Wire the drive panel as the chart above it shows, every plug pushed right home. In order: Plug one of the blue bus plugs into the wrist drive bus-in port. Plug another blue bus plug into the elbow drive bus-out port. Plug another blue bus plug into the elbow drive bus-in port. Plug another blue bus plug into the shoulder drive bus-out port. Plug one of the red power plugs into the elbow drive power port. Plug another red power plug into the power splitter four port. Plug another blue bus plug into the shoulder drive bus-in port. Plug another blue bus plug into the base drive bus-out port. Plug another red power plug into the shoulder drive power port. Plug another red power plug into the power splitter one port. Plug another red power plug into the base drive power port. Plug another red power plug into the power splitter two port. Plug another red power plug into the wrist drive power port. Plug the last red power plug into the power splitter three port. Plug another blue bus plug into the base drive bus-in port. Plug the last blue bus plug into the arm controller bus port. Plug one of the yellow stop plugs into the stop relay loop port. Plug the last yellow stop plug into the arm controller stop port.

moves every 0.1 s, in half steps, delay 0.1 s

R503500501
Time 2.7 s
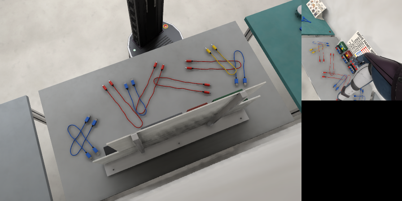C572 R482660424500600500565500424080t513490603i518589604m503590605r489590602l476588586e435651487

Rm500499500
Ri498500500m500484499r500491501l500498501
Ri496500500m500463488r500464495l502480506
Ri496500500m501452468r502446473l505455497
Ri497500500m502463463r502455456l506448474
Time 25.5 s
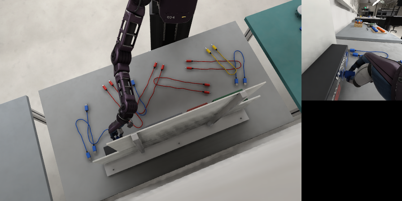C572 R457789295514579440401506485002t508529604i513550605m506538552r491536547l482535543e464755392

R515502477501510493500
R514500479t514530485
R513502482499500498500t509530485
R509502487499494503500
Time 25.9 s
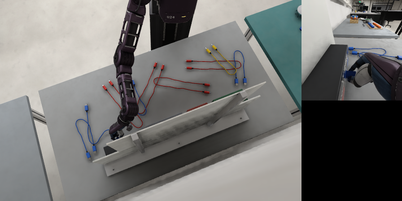C572 R458789294513579440401511493001t506530603i513550605m506538552r491536547l482535543e468753388

R504502495497484511500
R500504504494478514500
R499504507494478514500
R499502507497484511500
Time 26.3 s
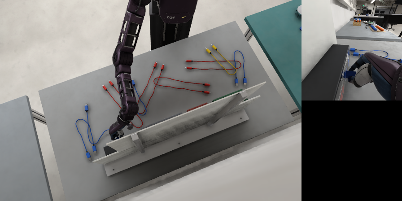C572 R458789294514579440401506485001t506530603i513550605m506538552r491536547l482535543e465755391

hold
hold
hold
Rt503516494i503483493
Rt499500500i500499500
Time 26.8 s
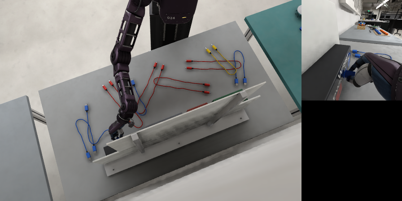C572 R458789294514578440402501478003t509529604i514551606m506538552r491536547l482535543e463756393

Rt500498500i500502500
R499500503t500496500i499504500
Rt501490500i499510499m500499502r500500501l500500501
Rt502482500i499517499m500499506r500499504l501498502
Rt503485500i499513500m500498506r500499503l500498504
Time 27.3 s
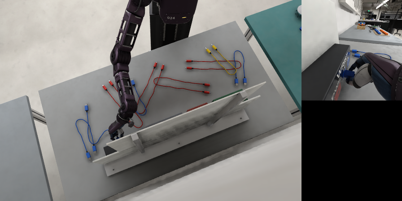C572 R457790295514579440402501478009t509524604i514555605m506537553r491536547l482535543e462756394

Rt502492500i499507500m500499506r500498505l500499503
Ri500501500m500500505r500500503l500500502
Ri500499500r500501503l500500501
R499490512r500500502l500500501e483498506
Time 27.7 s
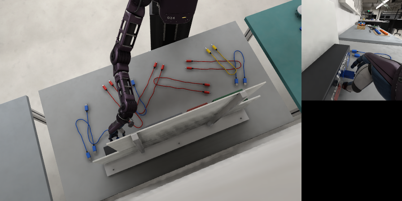C572 R457789295514579440402501478028t512511604i512568605m506536561r492534553l482533547e462756394

R494478528l500500501
R490466550500496500500l501500501
R490454568500488500500t501501500r500499501l501500501
R494450581500478500500l500500501
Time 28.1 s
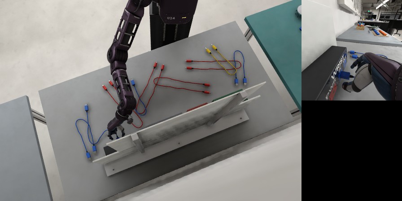C572 R456785301515578440403501476028t512511604i513567605m506536562r492534554l482533548e454757401

R504450592500468500500l500500502
R517450599500456500500e405472591
R527452605500448500500e401452593
R536456605500440500500e404432594
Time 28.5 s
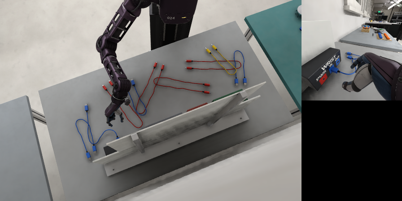C572 R457775319528578445411500454027t513512604i513567605m506536562r492533555l482533550e437753418

R542460604500434500500e410414588
R544466594500432500500e420396577
R543472579502432499500
R534480557501436497500
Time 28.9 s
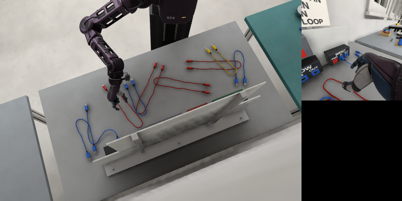C572 R465769337546578458433499425027t513512604i513567605m506536562r492533555l482533550e424741430

R522488534501446497500
R511494517499460498500
R505496504500474500500
R503498501500484500500
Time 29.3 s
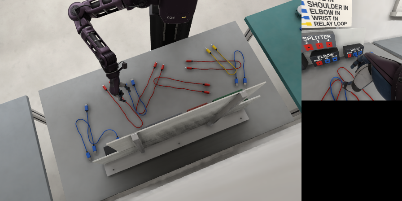C572 R470766346558578478465500406027t513512604i513567605m506536562r492533555l482533550e418724435

hold
hold
hold
B500498501
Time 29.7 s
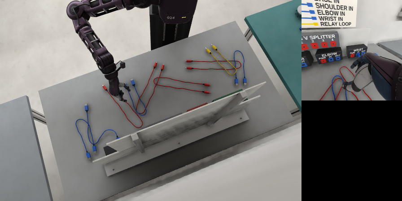C572 R470766346560578482471500404027t513512604i513567605m506536562r492533555l482533550e417722434

B501494503
B503487505
B505480508
B507473512
